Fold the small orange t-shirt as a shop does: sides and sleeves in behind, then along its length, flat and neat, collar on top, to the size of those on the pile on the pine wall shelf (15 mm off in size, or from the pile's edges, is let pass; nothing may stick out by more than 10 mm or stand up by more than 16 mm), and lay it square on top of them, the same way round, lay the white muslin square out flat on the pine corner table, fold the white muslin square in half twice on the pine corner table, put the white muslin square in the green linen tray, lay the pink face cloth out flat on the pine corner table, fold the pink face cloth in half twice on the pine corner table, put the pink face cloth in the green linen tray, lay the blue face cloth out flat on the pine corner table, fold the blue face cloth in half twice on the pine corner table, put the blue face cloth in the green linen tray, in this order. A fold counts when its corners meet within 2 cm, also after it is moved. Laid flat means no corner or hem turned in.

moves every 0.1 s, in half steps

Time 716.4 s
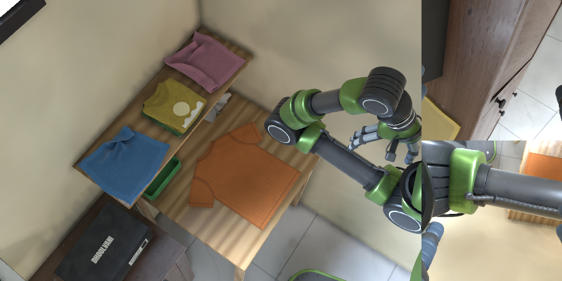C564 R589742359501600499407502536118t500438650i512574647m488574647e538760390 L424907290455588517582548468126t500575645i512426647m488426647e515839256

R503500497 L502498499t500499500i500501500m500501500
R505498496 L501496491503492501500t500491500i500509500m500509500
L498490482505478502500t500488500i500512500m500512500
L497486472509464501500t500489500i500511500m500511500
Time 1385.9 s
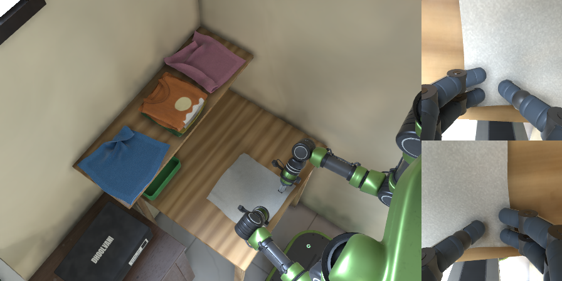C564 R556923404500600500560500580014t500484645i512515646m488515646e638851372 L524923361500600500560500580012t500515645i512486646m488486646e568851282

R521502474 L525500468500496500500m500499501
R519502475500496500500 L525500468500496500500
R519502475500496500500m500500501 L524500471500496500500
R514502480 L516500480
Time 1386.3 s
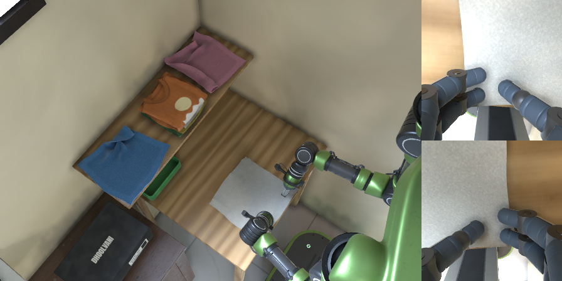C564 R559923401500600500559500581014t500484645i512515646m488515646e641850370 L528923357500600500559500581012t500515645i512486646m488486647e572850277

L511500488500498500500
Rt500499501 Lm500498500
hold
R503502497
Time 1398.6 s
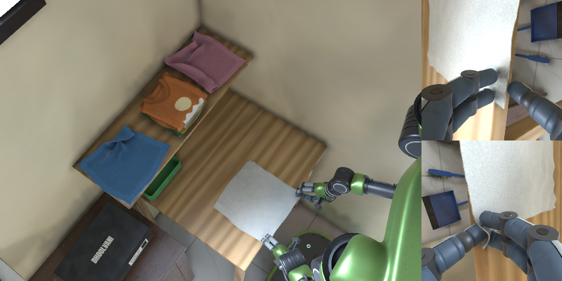C564 R568924397425562522448423537000t500489642i512497644m488498644e671837359 L533924348455562564553577463010t500524645i512498647m488497647e578839247

Lt500495500i500503500
L500502500t500495500
Lt500495500
Lt500495500
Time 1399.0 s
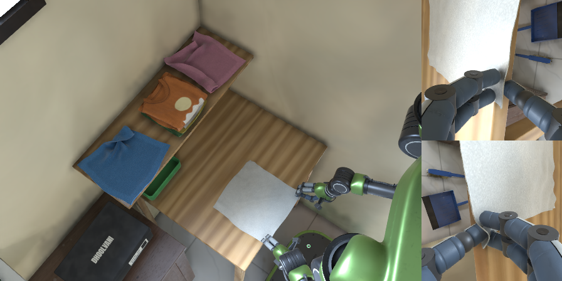C564 R568924397425562522448423537000t500489642i512497644m488498644e671837359 L533924348454562564553577463003t500518645i512500646m488497647e578839247

Lt500495500
Lt500495500
Li500487500m500489499
L500500500t500506499i500475499m500479498
Lt500508499i500474498m500476497
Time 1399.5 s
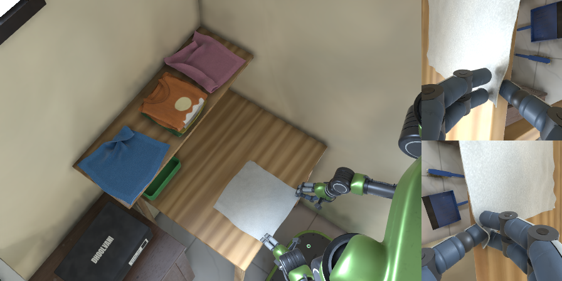C564 R568924397425562522448423537000t500489642i512497644m488498644e671837359 L533924348455562564553577463014t500517645i512486646m488486646e578839247

L498496501t500508500i500486500m500486500
Lt500503500i500497501m500496501
L499498503m500502501
L497500503m500503501
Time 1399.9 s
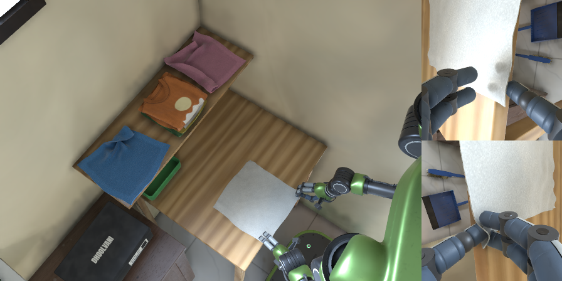C564 R568924397425562522448423537000t500489642i512497644m488498644e671837359 L533924348455562564553577463027t500522645i512478647m488477646e578839247

L495500504
L493502504
L493502504
L496502506
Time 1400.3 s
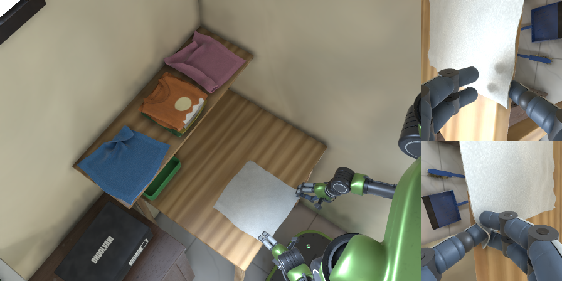C564 R568924397425562522448423537000t500489642i512497644m488498644e671837359 L532924349455562564553577463026t500522645i512479647m488479647e579840248

L497496503
L499492503
L498488501
L500486500
